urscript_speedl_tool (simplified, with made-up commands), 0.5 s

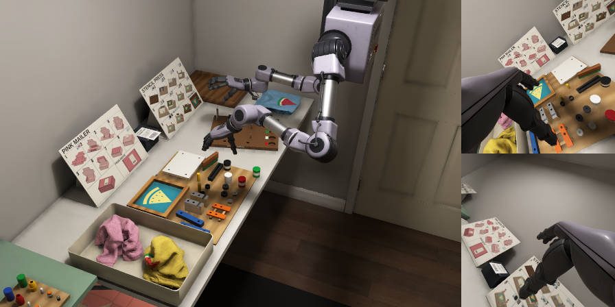R -54 1178 2120, -82 57 -5, -55 -80 -25, 96, tips 15 -12 123, 26 105 124, 5 106 125, -16 106 122, -40 102 103. L -26 1154 1625, 0 100 0, 92 0 -40, 96, tips 15 12 123, 26 -105 124, 5 -106 125, -16 -106 122, -40 -102 103. Base. Camera 1450, 1 59 81, 100 -1 0

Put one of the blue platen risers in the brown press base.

right: speedl(in_tool([0.081, -0.227, -0.115, 0.89, 0.54, -0.52]), a=5)
right: rq_move(0)
right: set_thumb([0.000, 0.000, 0.000])
right: set_index([0.000, 0.000, 0.000])
right: set_middle([0.000, 0.000, 0.000])
right: set_ring([0.000, 0.000, 0.000])
right: set_little([0.000, 0.000, 0.000])
left: speedl(in_tool([0.000, 0.000, 0.000, 0.00, 0.00, 0.00]), a=5)
left: rq_move(0)
left: set_thumb([0.000, 0.000, 0.000])
left: set_index([0.000, 0.000, 0.000])
left: set_middle([0.000, 0.000, 0.000])
left: set_ring([0.000, 0.000, 0.000])
left: set_little([0.000, 0.000, 0.000])
set_base([0.000, 0.000, 0.000])
